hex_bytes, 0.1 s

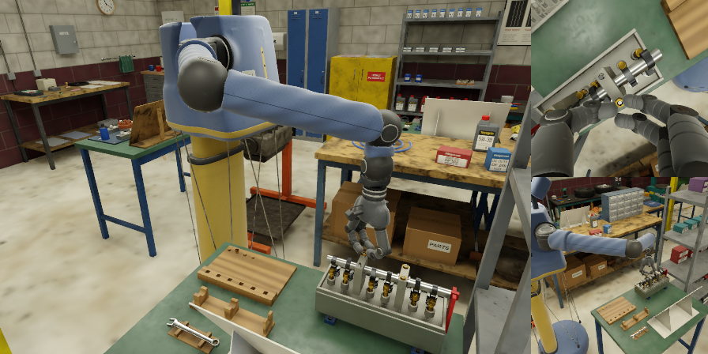R 271 585 783, 0 100 -1, -40 1 92, 0, tips 0 -14 159, 15 13 161, -15 3 157. Camera 763, -1 41 91, 100 2 0

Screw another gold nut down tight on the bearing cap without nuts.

8007F27FF7FB804A5CFFF800800800800800800800800800
